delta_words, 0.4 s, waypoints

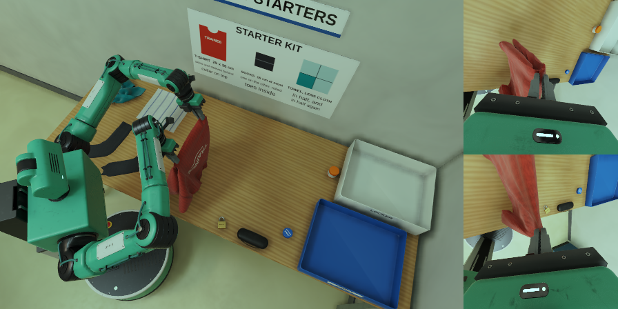R -199 1055 550, 38 91 -14, 85 -41 -33, 2. L -108 1056 765, 39 91 -16, 84 -42 -34, 7. Base. Camera 2303, 2 88 48, 100 -3 0

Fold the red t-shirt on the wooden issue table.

R left 1 up 3 tipaway 0 open 1 L up 3 tipaway 0 close 2 B500500500
